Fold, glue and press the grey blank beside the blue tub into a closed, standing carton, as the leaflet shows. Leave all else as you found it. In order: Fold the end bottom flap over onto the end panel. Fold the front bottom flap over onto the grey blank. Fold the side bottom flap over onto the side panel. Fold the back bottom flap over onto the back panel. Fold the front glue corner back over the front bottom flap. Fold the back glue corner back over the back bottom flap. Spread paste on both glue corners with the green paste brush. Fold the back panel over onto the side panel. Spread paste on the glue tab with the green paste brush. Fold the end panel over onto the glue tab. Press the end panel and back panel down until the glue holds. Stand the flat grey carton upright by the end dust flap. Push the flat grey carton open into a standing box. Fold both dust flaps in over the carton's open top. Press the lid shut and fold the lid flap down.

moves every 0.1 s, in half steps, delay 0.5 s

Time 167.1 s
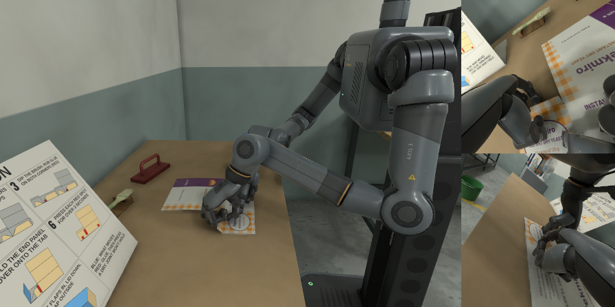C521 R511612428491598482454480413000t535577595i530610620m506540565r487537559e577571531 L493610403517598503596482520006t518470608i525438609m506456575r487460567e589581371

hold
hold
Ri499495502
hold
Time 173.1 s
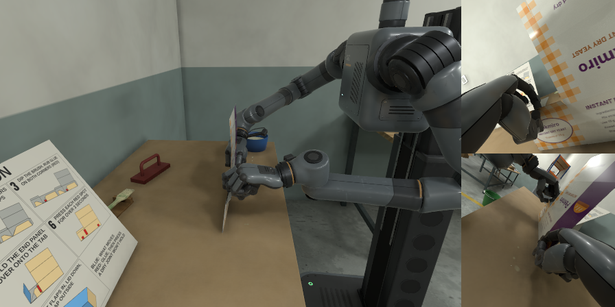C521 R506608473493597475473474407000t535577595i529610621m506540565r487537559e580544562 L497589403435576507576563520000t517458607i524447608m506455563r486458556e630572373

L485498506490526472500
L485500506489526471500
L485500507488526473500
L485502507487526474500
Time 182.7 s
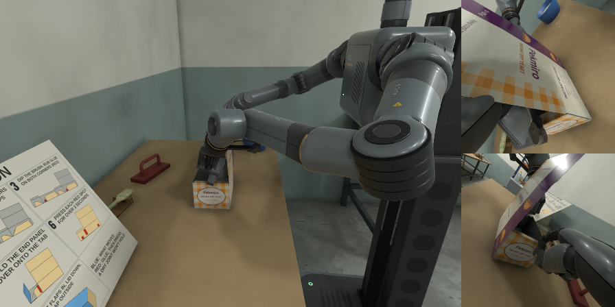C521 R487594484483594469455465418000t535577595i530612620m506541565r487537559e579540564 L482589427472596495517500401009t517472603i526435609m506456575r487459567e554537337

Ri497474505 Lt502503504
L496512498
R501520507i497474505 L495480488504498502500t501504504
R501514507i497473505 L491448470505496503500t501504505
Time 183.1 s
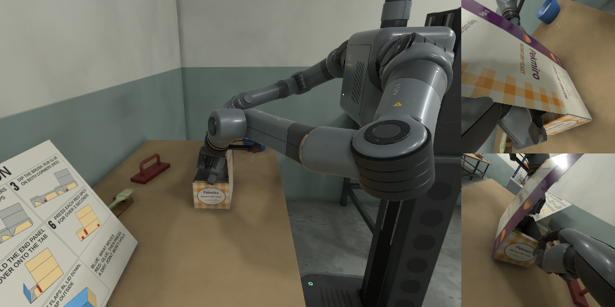C521 R487594484483594469455465418000t535577595i530612620m506541565r487537559e579540564 L482589427472596495517500401008t517471604i526435609m506456575r487459567e554537337

R502510505 L492446439511494506500t500504503e540434456
R503510499i498478504 L500464413513494509500t499500500
Ri498483503 L515478406513494509500t499498498
L534482414512494507500
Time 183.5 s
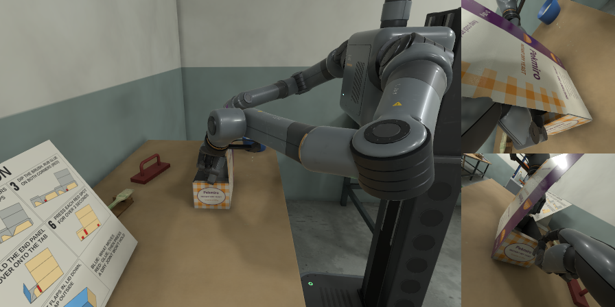C521 R487594484483594469455465418000t535577595i530610620m506541565r487537559e579540564 L482588426472596495518500402010t519472607i526435609m506456575r487459567e555536335

Ri499486503 L560484444507494504500
Ri499487503 L580486475
Ri499488503 L568492496500500500500
L543498505
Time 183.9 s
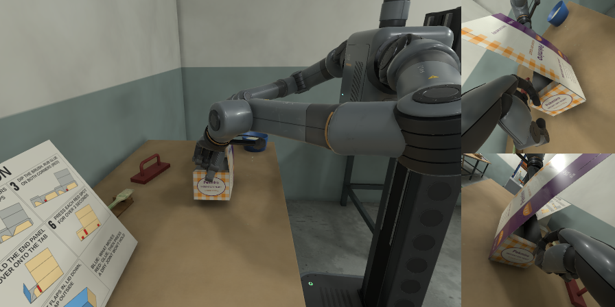C521 R487592484483594470454466418000t535577595i529600623m506541565r487537559e578539564 L482578410466594502521510403012t518474609i526435609m506456575r487459567e566520325

R504520505i499488502 L528498506
Ri499489502 L526498503
R505518503i499490502 L529496502
R504518502i499491502 L532496504e521496500
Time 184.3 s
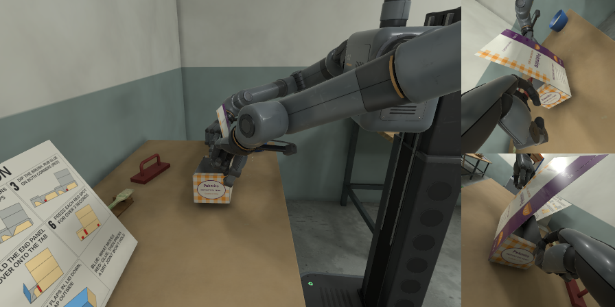C521 R487592484483594470454466418000t535577595i529601623m506541565r487537559e578539564 L497575402463593505523514404010t518473608i526435609m506456575r487459567e577491325

Ri499492502 L526500510e515508493
Ri499493502 L516504513501500498500
Ri499494502 L507506513
Ri499494502 L501502514
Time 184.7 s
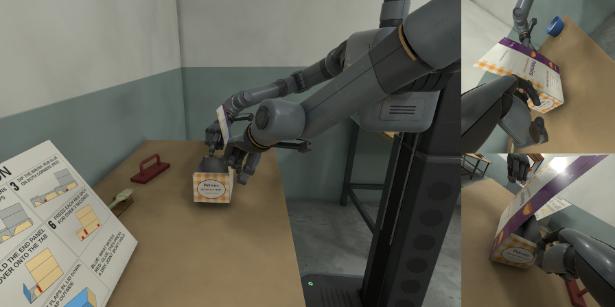C521 R487592484484594470454466418000t535577595i529602623m506541565r487537559e578538564 L503574403464593505523514404010t518473608i526435609m506456575r487459567e578481328

Ri499494502 L500500516
Ri499494502 L503500515
Ri499494502 L503502515
Ri499494502 L501502514
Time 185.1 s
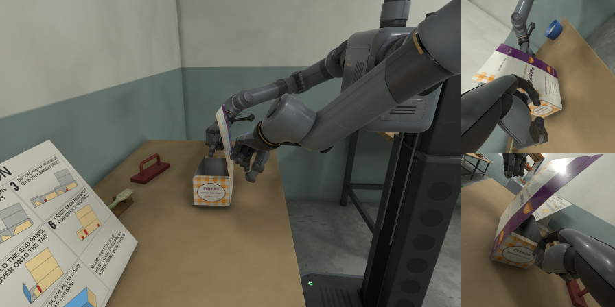C521 R487593483484594471455466417000t535577595i529606622m506541565r487537559e578539564 L507574405464593505523514404010t518473608i526435609m506456575r487459567e580483327

Ri499493502 L503502515
Ri499493502 L502500517
Ri499493501 L501502514e489502503
Ri499493502 L502502513498502499500e487498507
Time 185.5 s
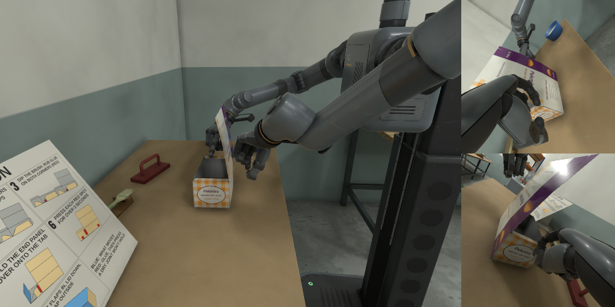C521 R487593484484594471455467417000t535577595i529609621m506541565r487537559e578539564 L507574408464593505523514404010t518473608i526435609m506456575r487459567e579485327

R502510505i499493502 L504502518e485500506
L504500523e485502506
L504502527e480504507
L502502530e475502509
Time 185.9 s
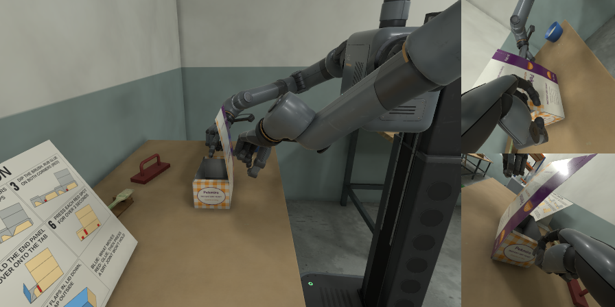C521 R487593484484594471455467417000t535577595i530610620m506541565r487537559e578539564 L508574411464593505524514404010t518473608i526435609m506456575r487459567e577486326

Ri499492503 L502502530503502499500e474500511
L501500528e474496513
Ri499491503 L500502525e473494515
R501508503 L500502525
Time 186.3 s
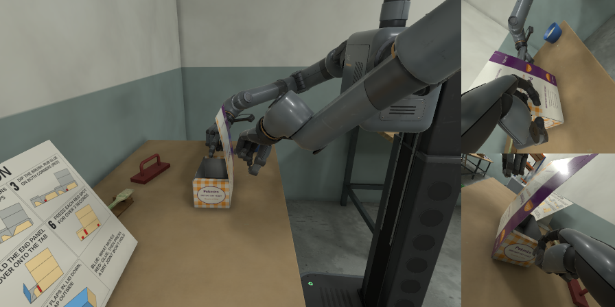C521 R487594484484594471455467417000t535577595i530611620m506541565r487537559e578539564 L508574415464593504523513404010t518473608i526435609m506456575r487459567e574486328

R499508502 L503502524
Ri499491503 L502506542498498499500e450480537
L500512571e419470570
R500510504 L498514570500500500500e428480565
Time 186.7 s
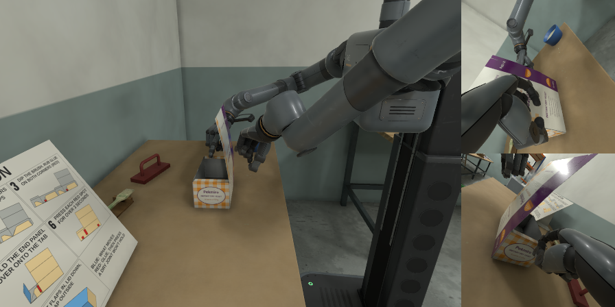C521 R487594484485595471455467417000t535577595i530611620m506541565r487537559e578539564 L509574420464593505523514404010t518473608i526435609m506456575r487459567e569486330

L500508538
hold
hold
hold
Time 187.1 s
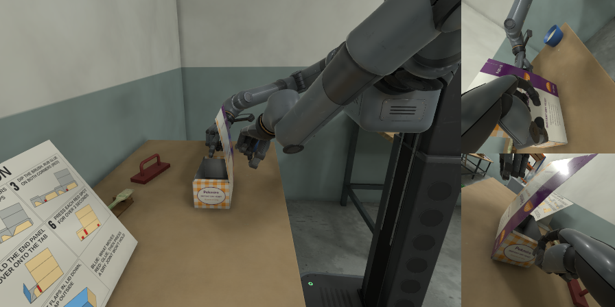C521 R487593483484595471455468417000t535577595i530610620m506541565r487537559e578539564 L509576430464593504523514404010t518473608i526435609m506456575r487459567e556481340

R501510503
Ri499492503
L497502501
L496502500
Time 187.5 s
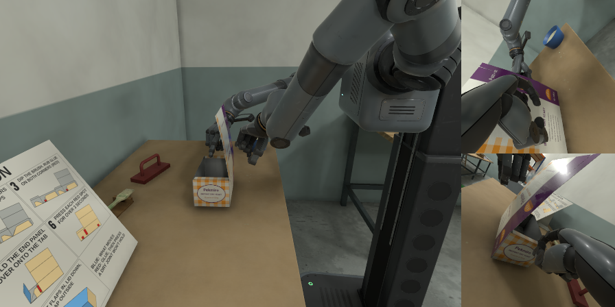C521 R487593484484594471455467417000t535577595i530610620m506541565r487537559e578539564 L509576435464593505523514404010t518473608i526435609m506456575r487459567e552480344

hold
Ri499491503
hold
hold
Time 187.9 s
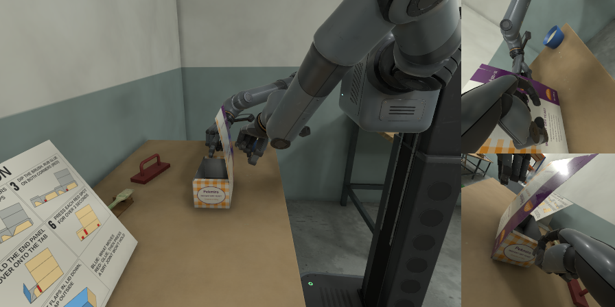C521 R487593484484594471455467417000t535577595i530610620m506541565r487537559e578539564 L509577435464593505523514404010t518473608i526435609m506456575r487459567e552481344

L499498502
R500512504e496488498 L500492500e499490502
Re497484496 L500484500e497482501
R501512503i499490503e497486494 L498478499e499476502
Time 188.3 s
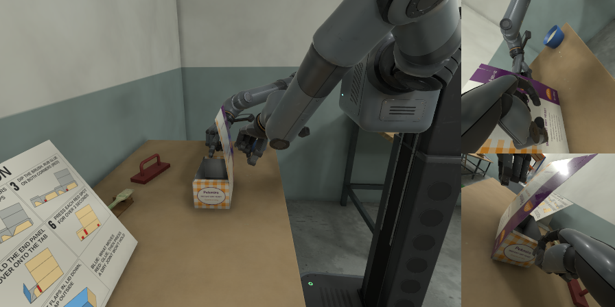C521 R487593484484594471455467417000t535577595i530610620m506541565r487537559e578539564 L509577435464593505523514404010t518473608i526435609m506456575r487459567e552481344

Re497486494 L498476499e499472502
Re498482492 L497470501e499468502
Re499480490 L497466501e499464502
Re497480489 L500464500e500462500
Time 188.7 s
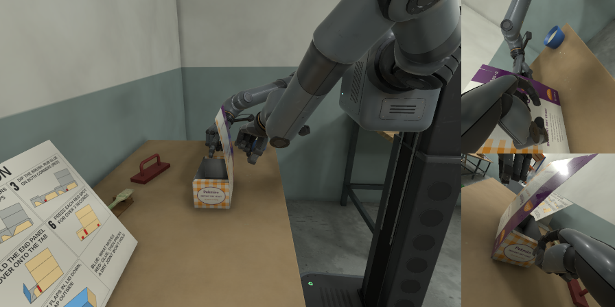C521 R487593484484594471455467417000t535577595i530610620m506541565r487537559e578538564 L509575435464593505523514404010t518473608i526435609m506456575r487459567e552480344

Re498480487 L500460500e501460498
Re498478487 L499458502e500458500
Ri499492503e496478486 L497458501e500458500
Re496478486 L498460499e500458500
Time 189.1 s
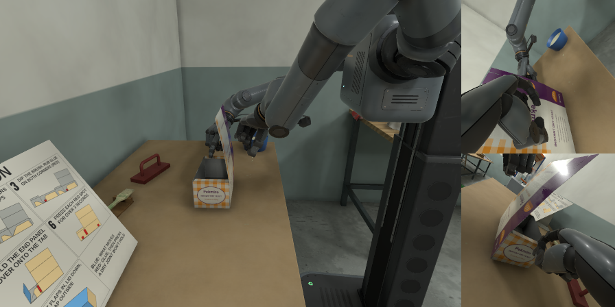C521 R487593484484594471455467417000t535577595i529609621m506541565r487537559e577534562 L509568435464593505523514404010t518473608i526435609m506456575r487459567e552472344

Re497478485 L498458499e500458500
Re497476485 L499462502e497460501
Re497478485 L499466502e497464501
Re496482486 L497470501e498468499
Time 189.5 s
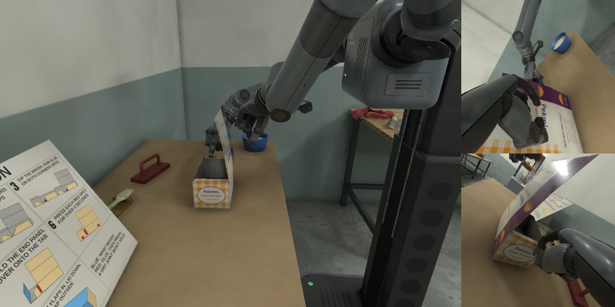C521 R487593483484594471455467417000t535577595i529609621m506541565r487537559e577530560 L509560435464593505523514404010t518473608i526435609m506456575r487459567e552465344

R500510504e497484489 L497474501e500474500
Re498488492 L498478499e500478500
Ri499491503 L500484500e501484498
L499492502e500492500
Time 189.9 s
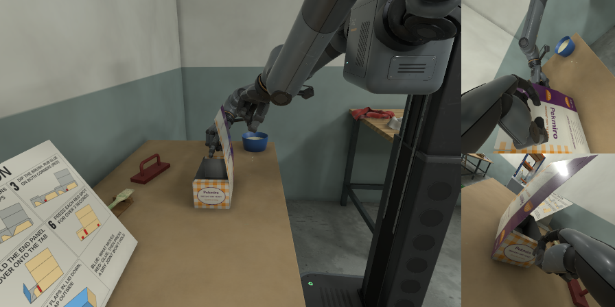C521 R487593484485594471455467417000t535577595i530610621m506541565r487537559e577525557 L509552435464593505523514404010t518473608i526435609m506456575r487459567e552456344

hold
hold
hold
L498500499
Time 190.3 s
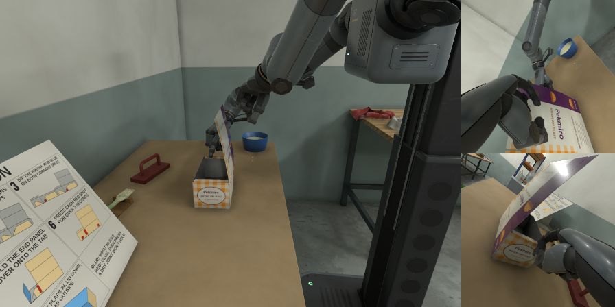C521 R487593484485594471455467417000t535577595i530610621m506541565r487537559e577522554 L509546435464593505523514404010t518473608i526435609m506456575r487459567e552450344

L494498494500498500500
L486496483499494502500
L476494469498490504500
L468492455500486504500e530506471
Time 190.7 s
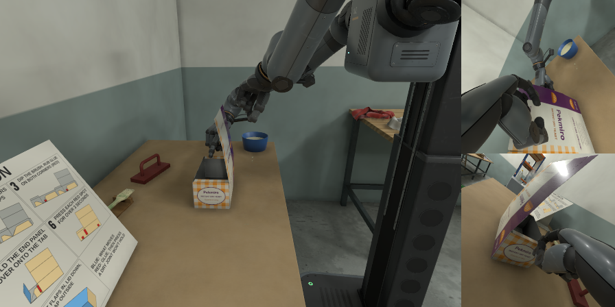C521 R487593484485594471455467417000t535577595i530610621m506541565r487537559e577522554 L509546436464593505523514404010t518473608i526435609m506456575r487459567e552449344

L460490439499480506500e542512461
R501510503i499490502 L459488425499474506500
L458490413501472507500
L463492405501468507500
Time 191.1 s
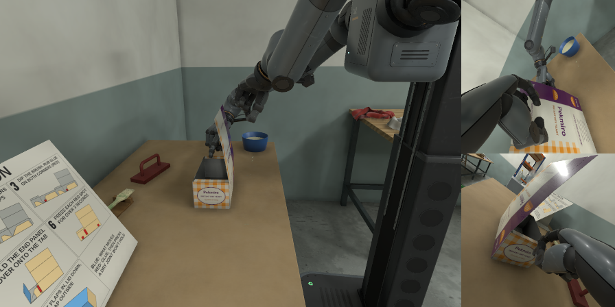C521 R487593484485594471455467417000t535577595i530610621m506541565r487537559e577522554 L506545432462593503527514405010t518473608i526435609m506456575r487459567e554449343

Ri499490503 L471500395500464504500
Ri499489503 L482506395502464501500
R502510505 L495516401504466497500e581556460
Ri499490503 L506528410507466492500e579560468
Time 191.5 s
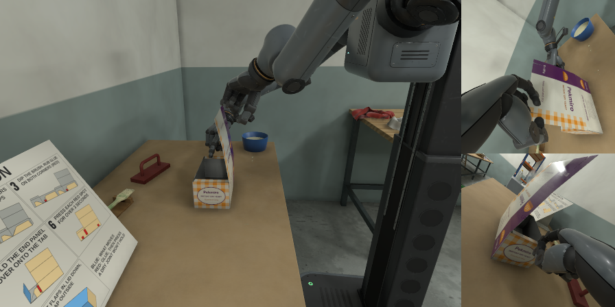C521 R487593483484594471455467417000t535577595i529609621m506541565r487537559e577522554 L499542418459591497540515410010t518473608i526435609m506456575r487459567e561451336

Ri499490503 L518540421508468490500e580568475
L523542442507476492500e580586482
L523542453497488496500e575592493
Ri499490504 L521542466491498500500e570592502
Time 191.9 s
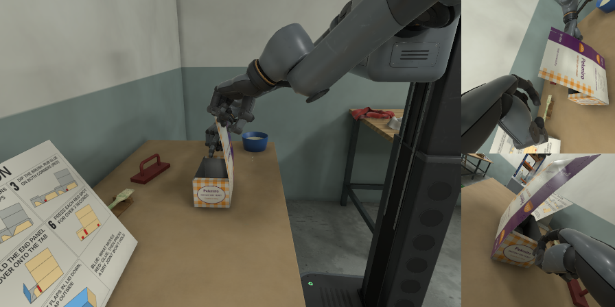C521 R487593483484594471455467417000t535577595i529608620m506541565r487537559e577522554 L494543393460591488564518425010t518473608i526435609m506456575r487459567e581461324

L521542482490504501500e560590512
Ri499492503 L522542498492510498500e553592520
Ri499493503 L522542514495514497500e545590527
L520538529496516498500e536582531
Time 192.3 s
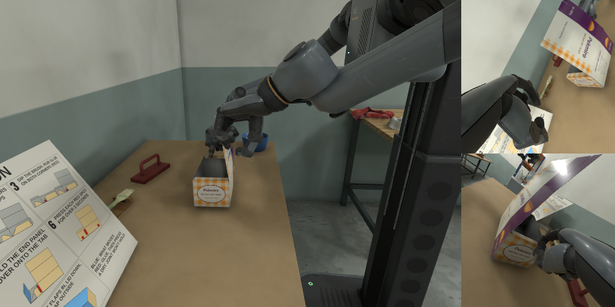C521 R487593484484594471455467417000t535577595i529608620m506541565r487537559e577522554 L499553378468593485577517438010t518473608i526435609m506456575r487459567e599478320

L517532539498518499500e530574532
L515528543500518500500e523566533
L513522543502516501500e519558533
Ri499491503 L509516542504516500500e513548530
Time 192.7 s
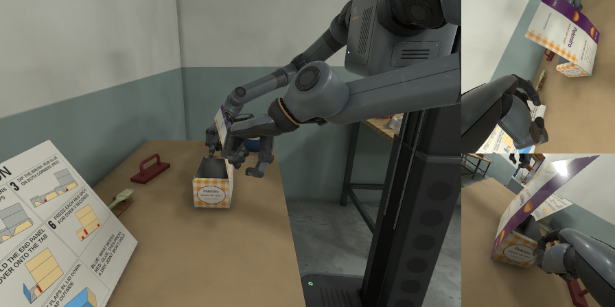C521 R487593484484594471455467417000t535577595i529610621m506541565r487537559e577522554 L504562377468593482573512433010t518473608i526435609m506456575r487459567e610498324

L506510535504514500500e510534524
Ri499491502 L504508527502510501500e505524516
L500504516e502512508
Ri499492502 Le501504503
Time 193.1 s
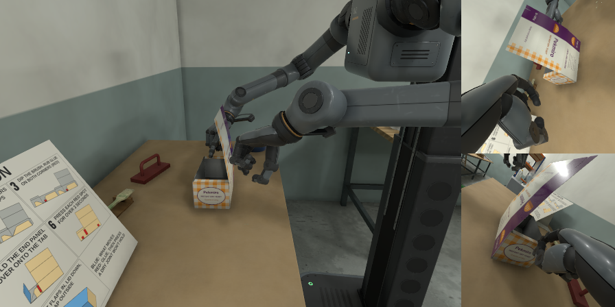C521 R487593484484594471455467417000t535577595i530611621m506541565r487537559e577522554 L508569386466593486564512424010t518473608i526435609m506456575r487459567e616513331

R501510503 L499500502
hold
hold
hold
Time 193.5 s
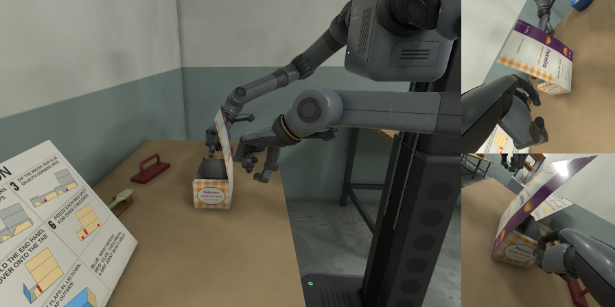C521 R487593484485594471455467417000t535577595i530610620m506541565r487537559e577522554 L509571392465593490558514420010t518473608i526435609m506456575r487459567e617518335

hold
hold
L500500500
hold
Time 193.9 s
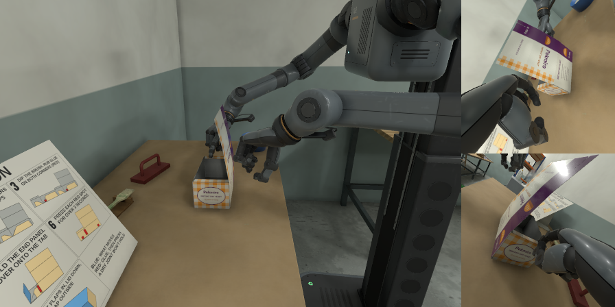C521 R487594483485594471455467417000t535577595i530610620m506541565r487537559e577522554 L509571392465593490558513420010t518473608i526435609m506456575r487459567e617518335

hold
L501506539502514501500
Ri499491503 L503512577502526501500
L501514594500530500500
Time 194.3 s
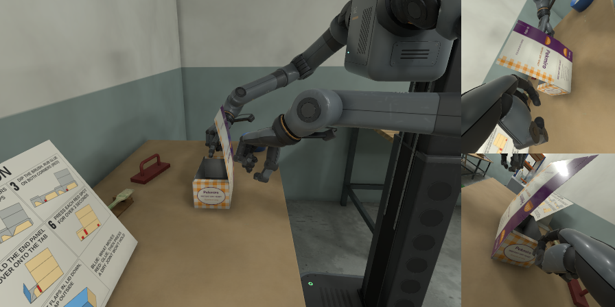C521 R487594483485594471455467417000t535577595i530610620m506541565r487537559e577522554 L509571392465593490558513420010t518473608i526435609m506456575r487459567e617518335

R501510507 L500514596500530500500e439532508
L498512595500528500500e438536514
R501510503 L495512593501526498500e436540522
Ri499491504 L487512591501522498500
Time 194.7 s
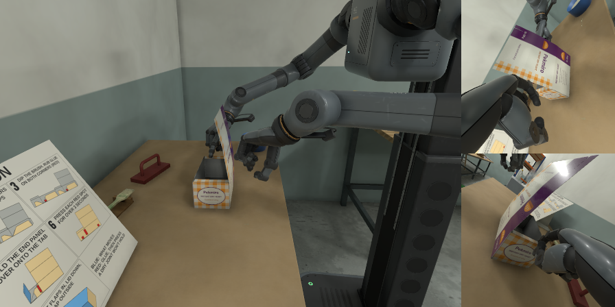C521 R487593483485595471455467417000t535577595i530610620m506541565r487537559e577522554 L510572400463593494550514415010t518473608i526435609m506456575r487459567e613520335

L482510588503520499500
L474502564502512501500
Ri499493503 L470494534
L466492513
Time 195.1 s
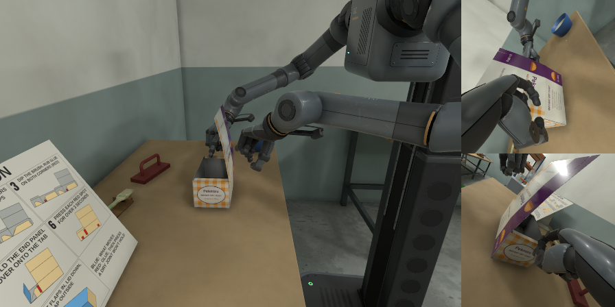C521 R487593484484594471455467417000t535577595i530610620m506541565r487537559e577522554 L510574421463593501532514406010t518473608i526435609m506456575r487459567e600527338

L461496504502500496500
Ri499491503 L458500502502500492500
Ri499490503 L456504501503500490500
Ri499492502 L458508502502502488500
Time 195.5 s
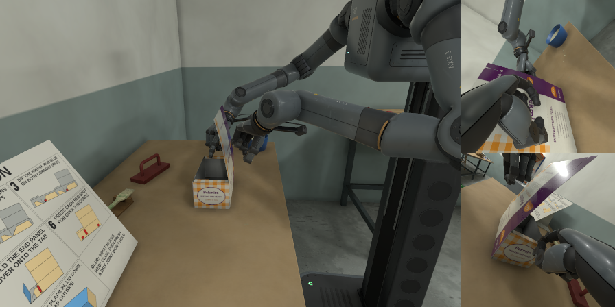C521 R487593484484594471455467417000t535577595i530611621m506541565r487537559e577522554 L506575435463593505523514404010t518473608i526435609m506456575r487459567e590533343

Ri499492502 L461512501502502488500
L462516502502498488500
R500508504i499491502 L465518501500494487500
R501498510 L469522503498490483500
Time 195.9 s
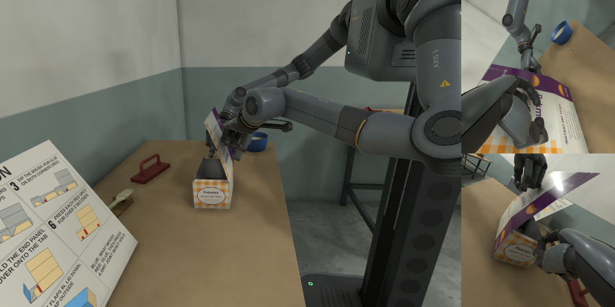C521 R487593484484594471455467417000t535577595i530611621m506541565r487537559e577522554 L498574436467594506523514404010t518473608i526435609m506456575r487459567e581534346

R501486519i499491502 L471524503499488481500
R500484541i499492502 L483516502500492488500
R496484557504500497500i500497501 L496508500498498495500
R476480544502506488500i500503500 L495512502500496491500
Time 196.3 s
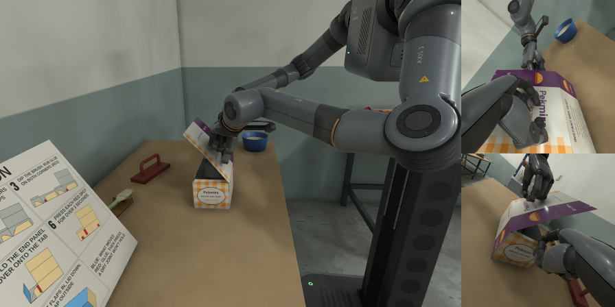C521 R487593483485594471455467417000t535577595i530610621m506541565r487537559e577522554 L489578437477597507526513404010t518473608i526435609m506456575r487459567e570533349

R451472519503510479500i501507498 L488524500500490484500
R434472496504510472500i501507498 L486534497498486483500
R432478479504510475500 L488532498497484485500
R449492452502508483500e437488457 L486512504492480489500
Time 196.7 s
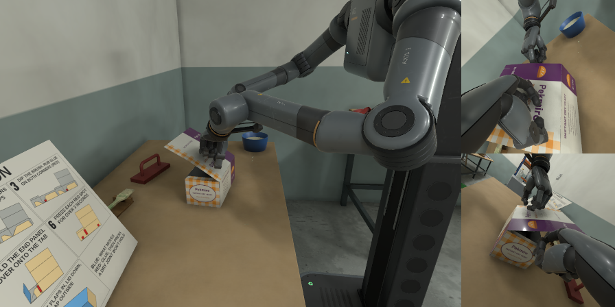C521 R487591491486595473454469417000t535577595i529601623m506541565r487537559e579519557 L486582437486599505532509406010t518473608i526435609m506456575r487459567e565534352

R472504435502504492500i500501500 L484492512487478491500
R492506452 L481482519484476491500
R500502484 L476486519482476490500
L470490522481476489500
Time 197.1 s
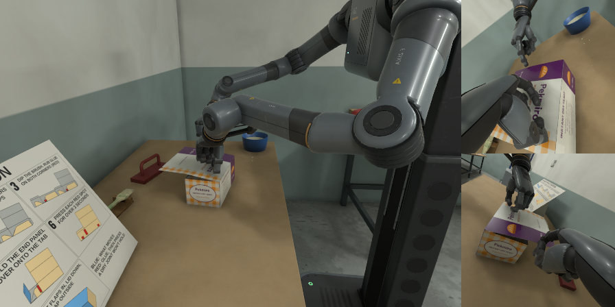C521 R477586493499597475445478419000t535577595i529608621m506541565r487537559e570516554 L484587437496600504540505408010t518473608i526435609m506456575r487459567e563535355

L469494524482478488500
L480496516
R500500500 L494498503496496498500
hold
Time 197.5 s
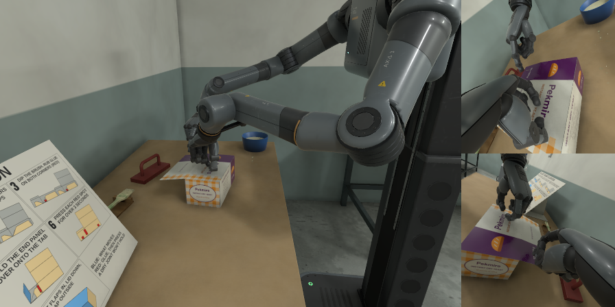C521 R472586483504597476442483421000t535577595i530610621m506541565r487537559e560515546 L480585440506600493556491418010t518473608i526435609m506456575r487459567e557536363

R502498496 L502498496
hold
hold
R499502502
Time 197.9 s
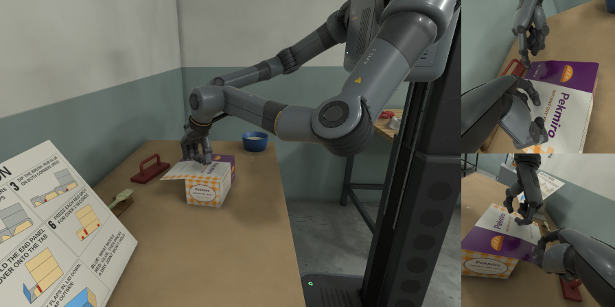C521 R472586483504597476442483421000t535577595i530610621m506541565r487537559e560515546 L476585443513598486563481425010t518473608i526435609m506456575r487459567e551535370

hold
hold
hold
R505502512500508500500 L491504509498508499500
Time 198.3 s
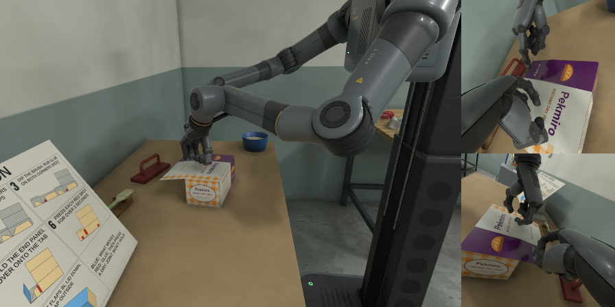C521 R472586483504597476442483421000t535577595i530610621m506541565r487537559e560515546 L476584443513598486564481425010t518473608i526435609m506456575r487459567e551535370

R510506524500516500500 L481508519496516498500
R512508532500520500500 L476508528496520498500
R509512530498518499500 L480510528496520498500
R500528521 L487514516
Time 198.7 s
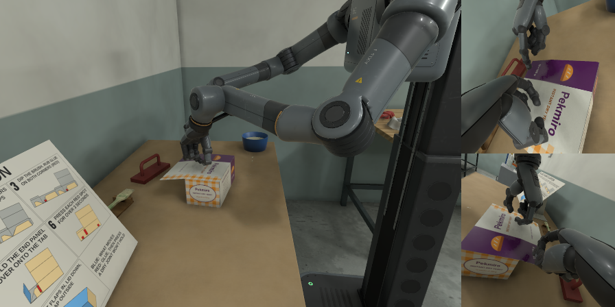C521 R472586483504597476442483421000t535577595i530610621m506541565r487537559e560515546 L476584443513598486564481425010t518473608i526435609m506456575r487459567e551535370

R493546508497500496500 L495518504500504500500
R496554498496490495500 L500514496
R504554497496486495500 Li500499501
R515550497495486493500 L501506494
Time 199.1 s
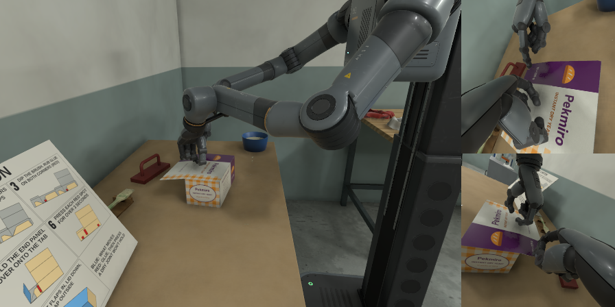C521 R474588489501597475432483429000t535577595i530610621m506541565r487537559e565515551 L472586447512598482553478418010t518473608i526435609m506456575r487459567e544532376

R527542496495486493500
R539532492 L502510496i500498502
R544522490e523506520 L502516496
R531510494500498500500e516500520 L502520496i500497503
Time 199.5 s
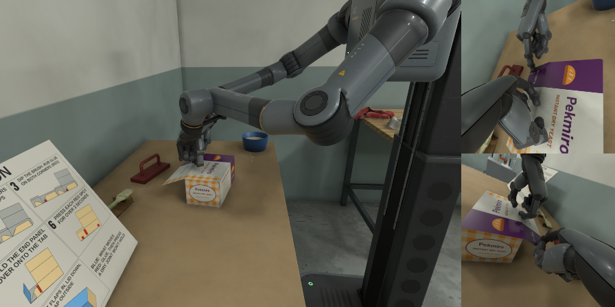C521 R474598489505596473435482426000t535577595i530610621m506541565r487537559e563521544 L471588448511598482551479417010t518472608i526436608m506456575r487459567e544532377

L503522495
L501522494i500495504
Li501493505
Li501492506
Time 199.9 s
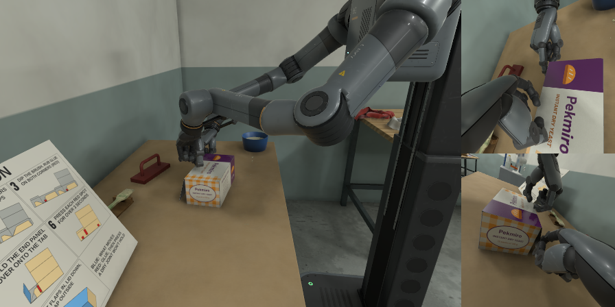C521 R481606488510595471439482422000t535577595i530610621m506541565r487537559e565524543 L471588448511598482551479417009t518472608i525437607m506456575r487459567e544532377

Li501490506
Ri500499500 Li501490507
R498502499 Li501489507
Ri500499500 Li501488507
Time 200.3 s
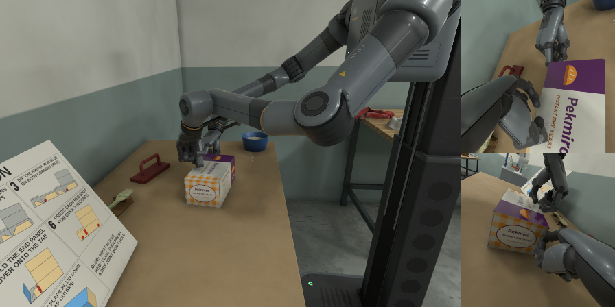C521 R483606488510595471440482422000t535577595i530611620m506541565r487537559e565524544 L471589449511598483551480416008t518472608i525439606m506456575r487459567e544533377

Li501487507
Li501487508
R500500500 L503522495i501486508
Li501486508
